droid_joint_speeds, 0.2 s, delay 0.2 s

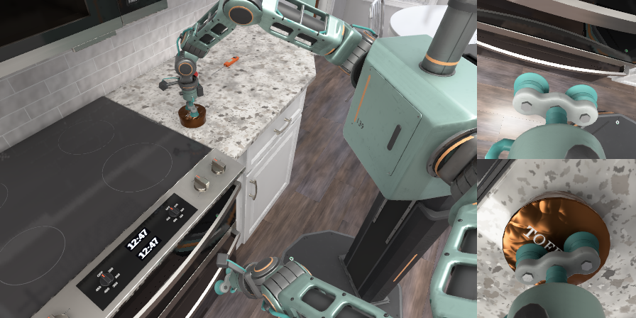R joints 118 5 -37 87 -35 -31 158, 554 -459 957, -1 0 -100, 30 -96 0, 40. L joints 99 43 45 115 14 20 101, 529 162 886, 44 -44 -78, -70 -71 0, 40. Torso joints 736. Camera 564 487 1628, -14 -70 -70, -98 19 0

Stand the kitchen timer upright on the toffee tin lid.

[0.32, -0.24, -0.19, 0.46, 0.17, 0.51, -0.21, 0.00, -0.01, -0.02, 0.01, -0.02, 0.01, -0.01, 0.02, 0.00, 0.000]
